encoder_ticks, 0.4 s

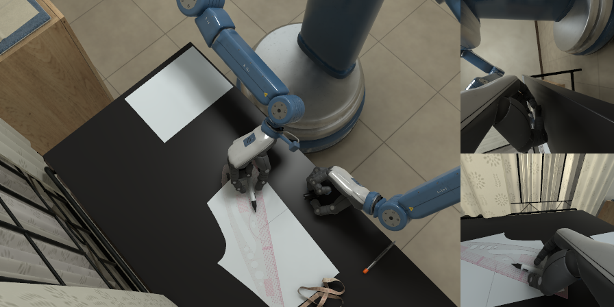R joints 43 -5 -85 83 -5 -85 130, 632 315 24, 28 45 -85, 85 -53 0, 12, tips 22 43 176, 22 91 178, 9 61 100, -14 58 89, -30 56 81. L joints 70 80 -124 95 1 45 -26, 519 452 10, 71 -41 -57, 50 87 0, 13, tips 25 -43 154, 25 -92 156, 9 -62 103, -14 -57 91, -30 -56 81. Torso joints 428. Camera 894 559 1394, -20 -25 -95, -74 67 -2
2532,1990,1079,2993,1990,1077,3522,12,22,43,176,22,91,178,9,61,100,-14,58,89,-30,56,81,2844,2964,640,3126,2065,2563,1754,13,25,-43,154,25,-92,156,9,-62,103,-14,-57,91,-30,-56,81,428

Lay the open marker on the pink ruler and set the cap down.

2542,1991,1076,3002,2000,1069,3524,11,22,43,176,21,90,178,9,61,104,-14,58,92,-30,56,84,2853,2973,641,3136,2052,2561,1767,12,25,-42,154,25,-91,156,9,-62,105,-14,-57,93,-30,-56,84,428
